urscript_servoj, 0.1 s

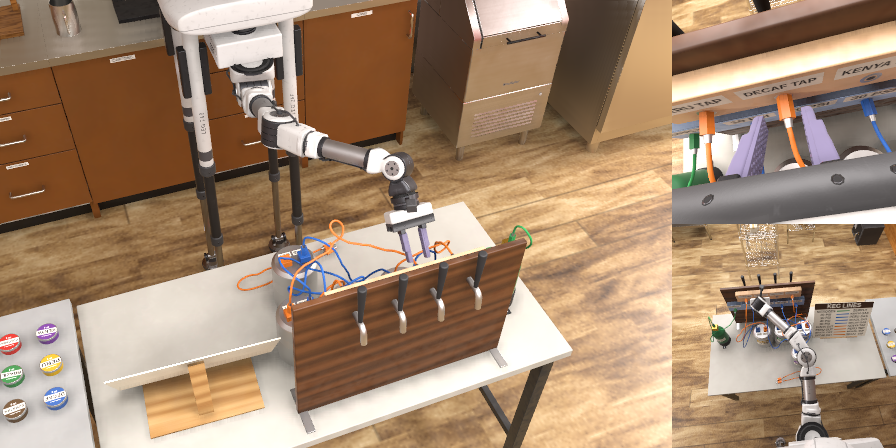R joints 10 108 -97 51 -99 65 46, 1023 186 1137, 65 1 -76, 1 -100 -1, 35. Torso joints 678. Base. Camera 2066 -445 2450, -66 26 -71, 36 93 1
servoj([0.1759, 1.8780, -1.6963, 0.8968, -1.7351, 1.1341, 0.7964])
rq_move(173)
set_torso([0.678])
set_base([0.000, 0.000, 0.0000])

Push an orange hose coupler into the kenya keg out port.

servoj([0.3275, 1.9294, -1.5776, 1.0969, -1.6085, 1.1923, 0.8717])
